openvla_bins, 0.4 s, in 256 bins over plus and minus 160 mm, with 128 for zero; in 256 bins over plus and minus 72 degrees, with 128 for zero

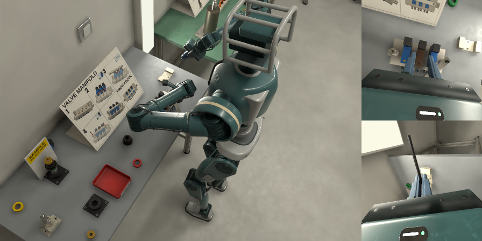R 19 -347 1778, -58 24 78, 71 62 34, 5. L -80 -108 1637, -55 19 81, 48 -72 50, 30. Base. Camera 1419, 7 -54 -84

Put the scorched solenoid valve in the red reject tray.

128 128 128 128 128 128 0 124 133 138 128 128 128 69 128 128 128
